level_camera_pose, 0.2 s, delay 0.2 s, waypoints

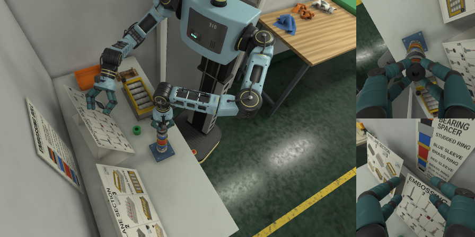R -277 766 538, -22 56 -80, -97 0 26, 51, tips 19 -34 131, 19 34 131, -19 34 131, -19 -34 131. L -13 858 526, -1 100 0, -99 -1 -10, 14, tips 19 15 130, 19 -15 130, -19 -15 130, -19 14 130. Base. Camera 1893, 6 83 55, 100 -7 0
R431692384478556420403500526051t500500500i500500500m500500500r500500500 L497714381499600500401499490014t500500500i500500500m500500500r500500500 B500500500

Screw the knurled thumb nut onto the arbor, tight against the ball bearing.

R431691384478556420403499526052m500499500 L497714381499600500411499454022t500503500i500496500m500496500r500504500 B500500501
